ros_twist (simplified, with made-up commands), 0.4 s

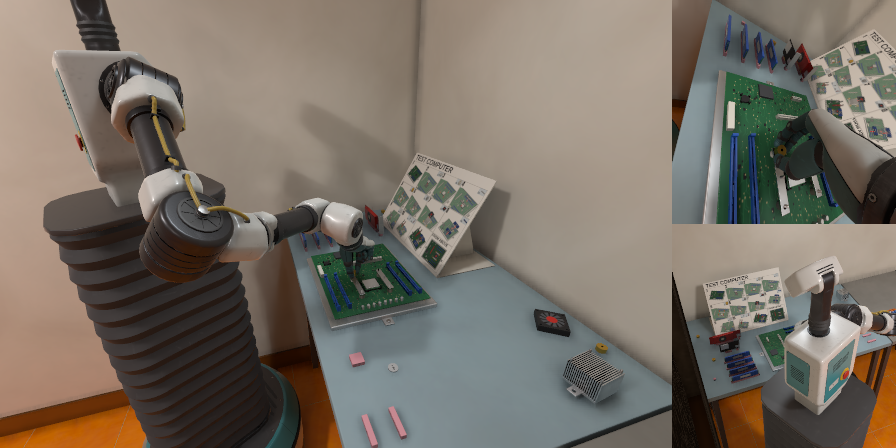R 345 -363 57, 2 2 -100, 86 51 3, 8, tips 15 36 123, 25 58 126, 6 58 125, -10 40 60, -21 39 54. Base. Camera -132 -881 510, 58 70 -41, 75 -66 -6

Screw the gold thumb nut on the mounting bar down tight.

twist: {linear: {x: 0.000, y: 0.001, z: 0.000}, angular: {x: 0.00, y: 0.00, z: -1.46}}
gripper: {position: 0.000}
thumb: {thumb_x: 0.000, thumb_y: 0.000, thumb_z: 0.000}
index: {index_x: 0.000, index_y: 0.000, index_z: 0.000}
middle: {middle_x: 0.000, middle_y: 0.000, middle_z: 0.000}
ring: {ring_x: 0.000, ring_y: 0.003, ring_z: -0.008}
little: {little_x: -0.001, little_y: 0.004, little_z: -0.005}
cmd_vel: {linear: {x: 0.000, y: 0.000}, angular: {z: 0.000}}
